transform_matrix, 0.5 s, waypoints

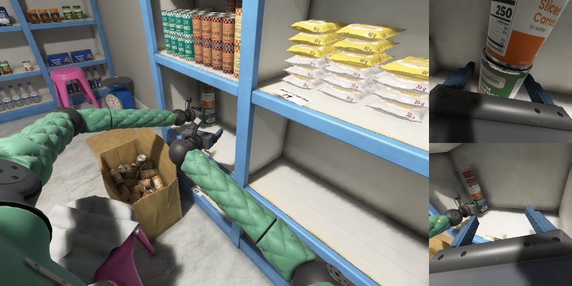R 680 439 622, 87 48 -13, 48 -88 0, 94. L 933 762 495, 99 2 -17, 2 -100 0, 100. Camera 214 -181 1080, 52 65 -56, 78 -63 -1
right matrix: 0.116 0.480 0.870 0.680 0.063 -0.877 0.476 0.439 0.991 -0.001 -0.132 0.622; gripper: 0.094
left matrix: 0.165 0.017 0.986 0.933 0.008 -1.000 0.016 0.762 0.986 0.005 -0.165 0.495; gripper: 0.100

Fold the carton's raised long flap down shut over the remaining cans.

right matrix: 0.115 0.480 0.870 0.680 0.062 -0.877 0.476 0.439 0.992 -0.001 -0.130 0.622
left matrix: 0.164 0.016 0.986 0.836 0.007 -1.000 0.015 0.759 0.986 0.004 -0.165 0.502
